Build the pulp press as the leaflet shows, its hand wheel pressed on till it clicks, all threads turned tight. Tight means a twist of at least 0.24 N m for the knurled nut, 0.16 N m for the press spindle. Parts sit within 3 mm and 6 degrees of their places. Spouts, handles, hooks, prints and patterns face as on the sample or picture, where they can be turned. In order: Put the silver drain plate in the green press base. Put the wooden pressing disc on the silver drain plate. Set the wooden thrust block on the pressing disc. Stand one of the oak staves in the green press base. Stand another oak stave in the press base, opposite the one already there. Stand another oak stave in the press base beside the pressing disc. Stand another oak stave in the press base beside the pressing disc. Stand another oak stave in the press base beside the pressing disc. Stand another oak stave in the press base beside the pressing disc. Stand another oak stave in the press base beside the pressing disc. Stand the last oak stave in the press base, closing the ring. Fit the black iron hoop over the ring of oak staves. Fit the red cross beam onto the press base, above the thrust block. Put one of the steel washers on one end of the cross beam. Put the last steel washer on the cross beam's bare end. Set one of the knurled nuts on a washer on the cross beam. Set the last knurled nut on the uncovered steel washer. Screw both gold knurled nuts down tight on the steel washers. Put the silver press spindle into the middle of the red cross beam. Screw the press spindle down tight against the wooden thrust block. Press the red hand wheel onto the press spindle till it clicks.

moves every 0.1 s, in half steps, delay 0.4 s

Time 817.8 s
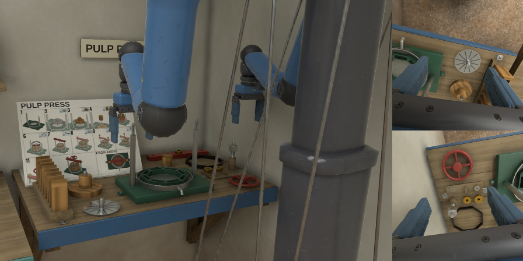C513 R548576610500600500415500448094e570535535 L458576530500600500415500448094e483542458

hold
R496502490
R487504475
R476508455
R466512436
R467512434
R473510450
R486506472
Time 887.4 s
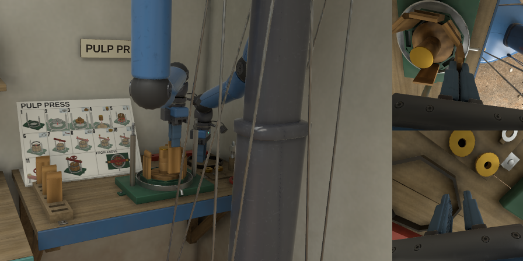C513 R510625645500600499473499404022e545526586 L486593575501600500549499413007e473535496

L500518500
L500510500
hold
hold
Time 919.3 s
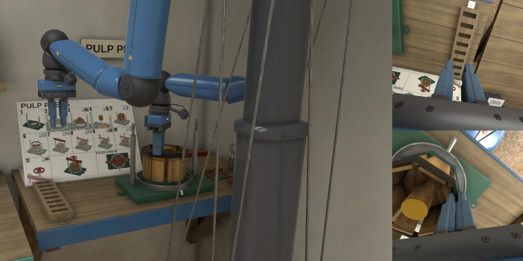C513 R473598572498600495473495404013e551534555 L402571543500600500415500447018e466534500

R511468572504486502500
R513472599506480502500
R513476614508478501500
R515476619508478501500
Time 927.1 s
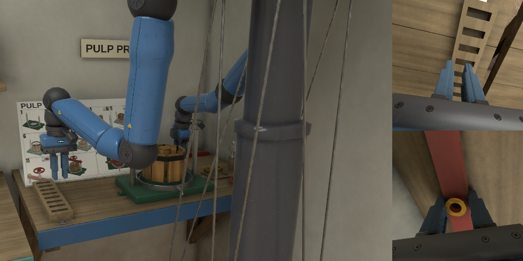C513 R487631681492598516543518411038e531548607 L402611543500600500415500447018e466574500

hold
hold
hold
hold
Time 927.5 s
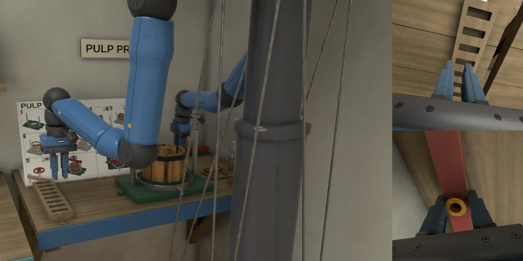C513 R487624681493598516543517411038e533551605 L402611543501600500415500447018e466574500

hold
hold
R500494500
R500494500
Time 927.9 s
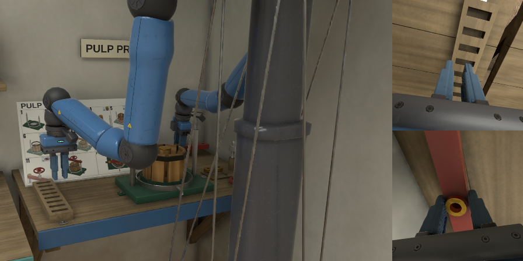C513 R487623681493598516543517411038e533551604 L402611543500600500415500447018e466574500

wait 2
R501492498 L501496498
R499482497e500488500 L501488498e500488500
R499470497e500474500 L501474498e500474500
R500458500e500462500 L501462498e500462500
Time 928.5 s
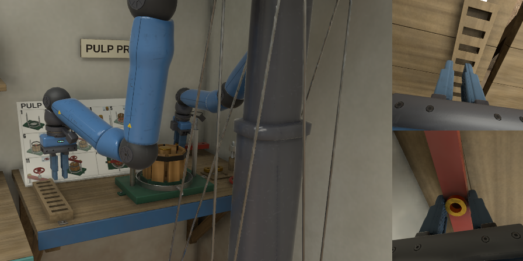C513 R487623681492598516543517411038e533551605 L402611543501600500415500447018e466574500

R501450498e502460501 L501454498e500458500
R501442498e503460499 L501446498e497458501
R501446498e501460498 L501450498e497458501
R500454500e500458500 L501458498e500458500
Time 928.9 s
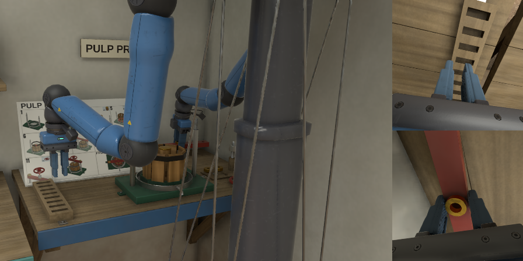C513 R487620681493598516543517411038e533548604 L402608543501600500415500447018e466572500

R500458500e500458500 L501460498e500458500
R501456498e500460500 L500460500e500460500
R501454498e500460500 L500458500e500460500
R501454498e500460500 L501458498e500460500
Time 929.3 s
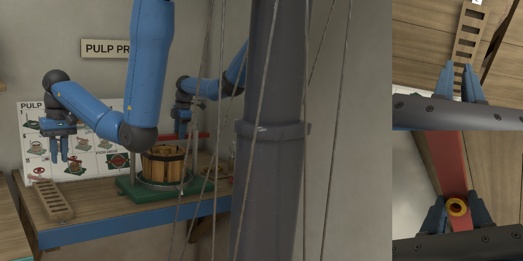C513 R487609681492598516543518411038e533539604 L402597543500600500415500447018e466562500

R501456498e500460500 L501458498e500460500
R501454498e500460500 L501458498e500460500
R501454498e500460500 L501460498e500460500
R500456500e500458500 L501462498e500460500
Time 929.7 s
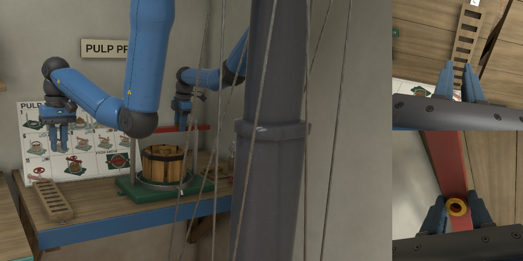C513 R487600681493598516543517411038e533530604 L402588543500600500415500447018e466553500

R500456500e500458500 L501460498e500460500
R500458500e500458500 L501462498e500460500
R501468498e499458502 L501472498e503460497
R501482498e499472502 L501484498e503474499
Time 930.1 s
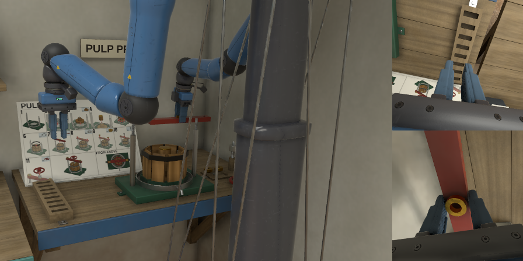C513 R487591681492598516543517411038e533521604 L402579543500600500415500447018e466544500

hold
R501494498
hold
hold
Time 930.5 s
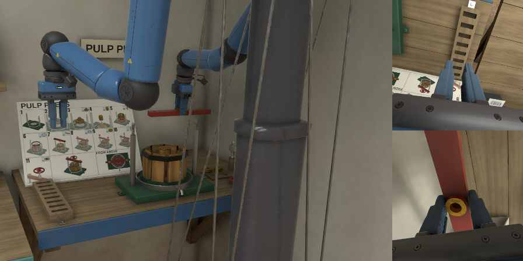C513 R487583681493598516543517411038e533512604 L402571543501600500415501447018e466535500

hold
R497490475
R496484448498498499500
R492478416496498498500
